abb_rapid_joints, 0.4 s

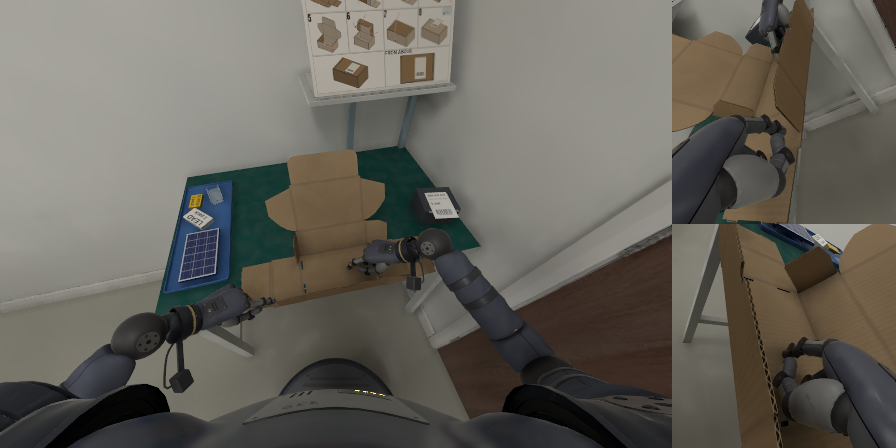R joints 11 30 -28 110 58 -70 -33, 423 -103 754, -2 9 -100, 39 92 7, 0, tips 33 78 94, 29 111 121, 5 40 64, -10 38 59, -22 37 55. L joints -42 43 8 136 61 -45 -40, 297 222 780, 19 -10 -98, -59 78 -20, 0, tips 32 -78 94, 28 -110 122, 6 -40 64, -10 -38 58, -22 -37 55. Torso joints 664. Base. Head 0 52. Camera 124 0 1369, 62 0 -79, 0 -100 0
T_ROB_R: MoveAbsJ [11.2,30.4,-27.5,109.8,57.9,-70.2,-33.3], vmax, fine, tool0;
T_ROB_R: g_MoveTo 0.0;
T_ROB_R: Set_thumb [33.2,77.8,94.3];
T_ROB_R: Set_index [28.9,110.6,120.9];
T_ROB_R: Set_middle [5.2,40.1,63.9];
T_ROB_R: Set_ring [-10.2,37.5,58.6];
T_ROB_R: Set_little [-22.3,37.4,54.9];
T_ROB_L: MoveAbsJ [-41.9,42.7,8.0,135.9,60.6,-45.3,-40.0], vmax, fine, tool0;
T_ROB_L: g_MoveTo 0.0;
T_ROB_L: Set_thumb [32.4,-78.1,94.2];
T_ROB_L: Set_index [28.4,-109.5,121.7];
T_ROB_L: Set_middle [5.6,-40.0,64.3];
T_ROB_L: Set_ring [-9.9,-38.0,58.3];
T_ROB_L: Set_little [-22.3,-37.3,54.7];
Set_torso [664.2];
Set_base [0.0,0.0,0.0];
Set_head [0.0,52.0];

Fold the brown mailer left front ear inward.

T_ROB_R: MoveAbsJ [11.6,30.1,-28.5,109.4,56.3,-71.0,-32.5], vmax, fine, tool0;
T_ROB_R: Set_thumb [33.3,78.6,95.0];
T_ROB_R: Set_index [28.0,105.3,122.6];
T_ROB_R: Set_middle [5.2,40.1,63.8];
T_ROB_R: Set_ring [-10.3,36.8,59.2];
T_ROB_R: Set_little [-22.0,37.5,55.0];
T_ROB_L: MoveAbsJ [-35.8,40.2,2.2,134.3,58.9,-46.2,-40.1], vmax, fine, tool0;
T_ROB_L: Set_index [28.6,-109.9,121.6];
T_ROB_L: Set_middle [5.6,-40.0,64.2];
T_ROB_L: Set_ring [-10.0,-38.0,58.3];
T_ROB_L: Set_little [-22.0,-37.0,54.9];
Set_head [0.1,51.9];
